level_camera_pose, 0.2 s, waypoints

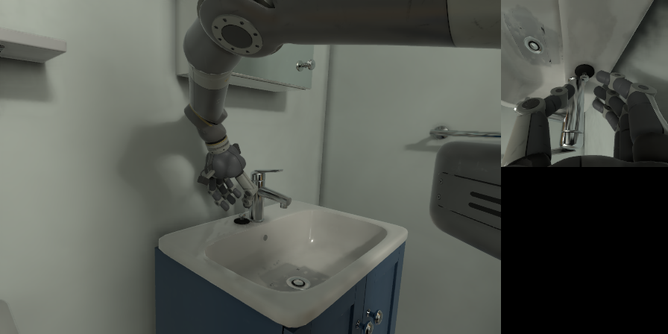R -28 219 830, 29 87 39, -80 0 61, 34, tips 0 -30 176, 30 28 178, 0 28 178, -30 28 178. Camera 1132, 1 15 99, 100 -4 0
R493555457529587539420500561034t500500500i500500500m500500500r500500500

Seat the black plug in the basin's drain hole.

R493556458529588537421500562034
